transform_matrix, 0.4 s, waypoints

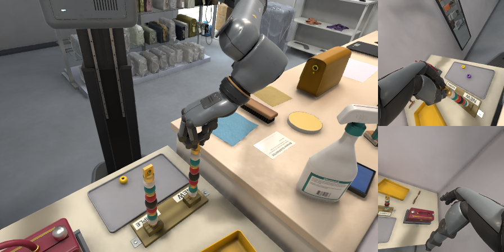R 550 -130 551, 0 0 -100, 100 0 0, 96, tips 17 -13 122, 29 106 123, 6 107 125, -18 107 121. L 585 230 246, -1 -1 -100, 3 100 -1, 2, tips 17 -38 123, 24 -58 125, 6 -56 123, -14 -43 56. Base. Camera 977 97 606, -76 22 -61, 24 97 4
right matrix: -0.001 1.000 -0.001 0.550 1.000 0.001 0.000 -0.130 0.000 -0.001 -1.000 0.551; gripper: 0.096; thumb: 0.017 -0.013 0.122; index: 0.029 0.106 0.123; middle: 0.006 0.107 0.125; ring: -0.018 0.107 0.121
left matrix: -0.999 0.033 -0.007 0.585 0.033 0.999 -0.009 0.230 0.007 -0.010 -1.000 0.246; gripper: 0.002; thumb: 0.017 -0.038 0.123; index: 0.024 -0.058 0.125; middle: 0.006 -0.056 0.123; ring: -0.014 -0.043 0.056
base: 0.000 0.000 0.000

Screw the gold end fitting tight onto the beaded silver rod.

right matrix: -0.001 1.000 -0.001 0.549 1.000 0.001 0.000 -0.130 0.000 -0.001 -1.000 0.551
left matrix: -0.993 0.120 -0.008 0.584 0.120 0.993 -0.009 0.230 0.007 -0.010 -1.000 0.246; gripper: 0.000; thumb: 0.018 -0.042 0.122; index: 0.024 -0.053 0.123; middle: 0.006 -0.055 0.123; ring: -0.013 -0.043 0.056
base: 0.001 0.000 0.000
